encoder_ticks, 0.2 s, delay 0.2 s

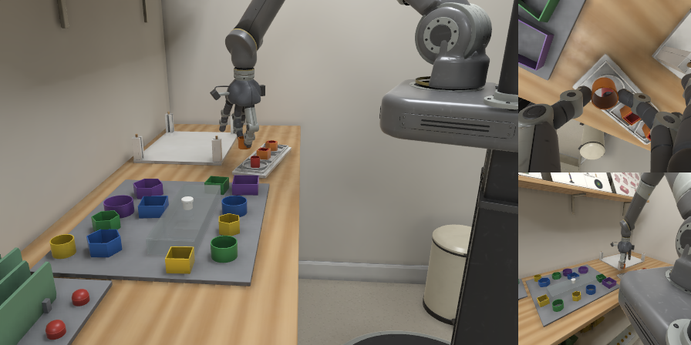R joints 16 41 9 104 -24 39 31, 606 -94 122, 4 -4 -100, 78 -62 6, 34, tips 0 -30 176, 30 108 169, 0 28 178, -30 109 169. Torso joints 842. Camera -11 1010 472, 43 -83 -35, -89 -46 -1
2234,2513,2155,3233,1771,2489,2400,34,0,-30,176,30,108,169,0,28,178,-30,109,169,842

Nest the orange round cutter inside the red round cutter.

2288,2544,2154,3241,1774,2445,2347,19,0,-26,175,30,108,169,0,22,176,-30,109,169,842
